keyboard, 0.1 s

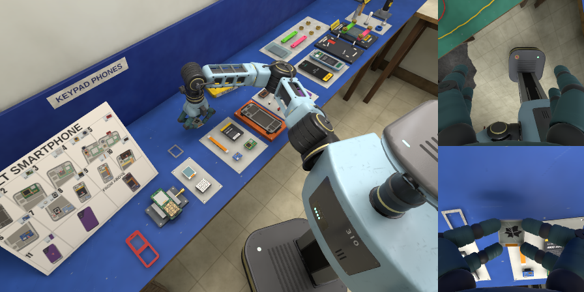R -70 737 596, -1 100 -1, 78 1 63, 22, tips 19 -19 109, 19 20 109, -19 20 109, -19 -19 109. L 100 476 -87, 0 100 0, -28 0 96, 112, tips 19 66 131, 19 -66 131, -19 -66 131, -19 66 131. Base. Camera 1600, 1 83 56, 100 -2 0

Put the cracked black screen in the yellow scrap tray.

R> d8 w22 x15
